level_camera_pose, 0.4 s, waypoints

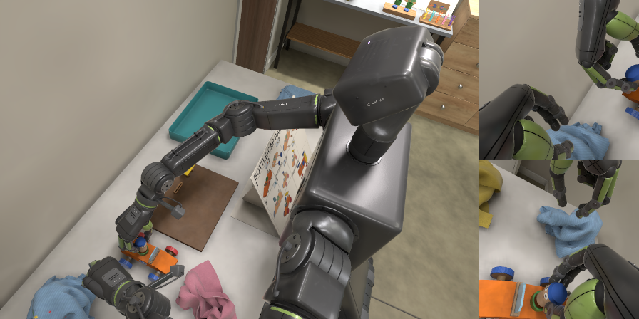R -193 844 346, 4 100 -4, -69 0 -72, 22, tips 15 27 124, 24 63 125, 7 64 125, -10 43 56, -22 42 51. L -243 788 222, -41 91 4, 66 32 -68, 20, tips 15 -29 125, 24 -64 125, 6 -64 126, -10 -40 66, -22 -39 59. Base. Camera 963, 8 78 62, 99 -11 0
R452711336504600496431500428022t500500500i500500500m500500500r500500500l500500500 L439697306459591504566532432020t500500500i500500500m500500500r500500500l500500500 B500500500

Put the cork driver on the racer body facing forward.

R452712336503600498433500425007t502527491i497487496m499488495l501499500 L439697306459591504566532432021t500501500l500500499
